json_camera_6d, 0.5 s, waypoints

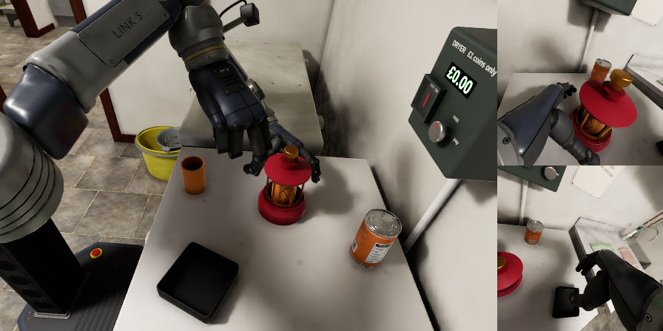R -14 -19 454, -5 75 66, 66 52 -54, 44, tips 15 17 124, 24 76 125, 7 76 125, -10 40 66, -22 39 60. L 91 29 711, -10 98 -15, -99 -9 4, 96, tips 15 25 115, 21 -120 116, 4 -120 117, -13 -120 113, -28 -117 93. Base. Camera 556, 5 -75 -66
{"right": {"position": [-0.014, -0.019, 0.454], "rotation": [0.750, -0.406, 0.522, 0.659, 0.520, -0.544], "gripper": 0.044, "thumb": [0.015, 0.017, 0.124], "index": [0.024, 0.076, 0.125], "middle": [0.007, 0.076, 0.125], "ring": [-0.010, 0.040, 0.066], "little": [-0.022, 0.039, 0.060]}, "left": {"position": [0.091, 0.029, 0.711], "rotation": [-0.024, -0.154, -0.988, -0.995, -0.095, 0.039], "gripper": 0.096, "thumb": [0.015, 0.025, 0.115], "index": [0.021, -0.120, 0.116], "middle": [0.004, -0.120, 0.117], "ring": [-0.013, -0.120, 0.113], "little": [-0.028, -0.117, 0.093]}, "base": [0.000, 0.000, 0.000]}

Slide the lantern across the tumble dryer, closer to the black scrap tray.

{"right": {"position": [-0.014, -0.018, 0.454], "rotation": [0.750, -0.406, 0.522, 0.659, 0.519, -0.544], "gripper": 0.044, "thumb": [0.015, 0.017, 0.124], "index": [0.024, 0.076, 0.125], "middle": [0.007, 0.076, 0.125], "ring": [-0.010, 0.040, 0.066], "little": [-0.021, 0.039, 0.060]}, "left": {"position": [0.085, 0.077, 0.711], "rotation": [-0.024, -0.154, -0.988, -0.995, -0.094, 0.039], "gripper": 0.096, "thumb": [0.015, 0.014, 0.122], "index": [0.021, -0.103, 0.125], "middle": [0.004, -0.105, 0.125], "ring": [-0.013, -0.108, 0.121], "little": [-0.028, -0.104, 0.103]}, "base": [0.000, 0.000, 0.000]}
